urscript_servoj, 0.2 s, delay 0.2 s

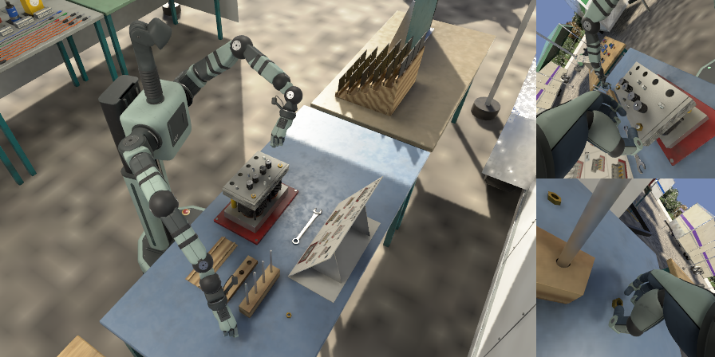R joints 101 44 8 55 13 -4 -9, 559 -590 15, 0 0 -100, 73 -69 0, 13, tips 14 21 90, 14 58 92, 5 37 62, -8 34 55. L joints 132 18 35 79 0 -62 -89, 522 68 281, 0 0 -100, 21 98 0, 15, tips 14 -20 91, 14 -58 91, 5 -37 63, -8 -34 55. Torso joints 722. Base. Camera 885 -1115 1428, -22 64 -74, 95 31 -1
servoj([1.7578, 0.7597, 0.1450, 0.9684, 0.2293, -0.0713, -0.1621]) # right
rq_move(212) # right
set_thumb([0.014, 0.021, 0.090]) # right
set_index([0.014, 0.058, 0.092]) # right
set_middle([0.005, 0.037, 0.062]) # right
set_ring([-0.008, 0.034, 0.055]) # right
servoj([2.2983, 0.3212, 0.6131, 1.3858, 0.0002, -1.0735, -1.5526]) # left
rq_move(209) # left
set_thumb([0.014, -0.020, 0.091]) # left
set_index([0.014, -0.058, 0.091]) # left
set_middle([0.005, -0.037, 0.063]) # left
set_ring([-0.008, -0.034, 0.055]) # left
set_torso([0.722])
set_base([0.000, 0.000, 0.0000])

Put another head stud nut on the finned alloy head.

servoj([1.7009, 0.7514, 0.1605, 0.9247, 0.2097, -0.0758, -0.1492]) # right
rq_move(213) # right
set_index([0.014, 0.057, 0.092]) # right
set_middle([0.005, 0.036, 0.062]) # right
set_ring([-0.008, 0.034, 0.056]) # right
rq_move(210) # left
set_thumb([0.014, -0.020, 0.090]) # left
set_index([0.014, -0.058, 0.092]) # left
set_base([0.000, 0.000, -0.0002])
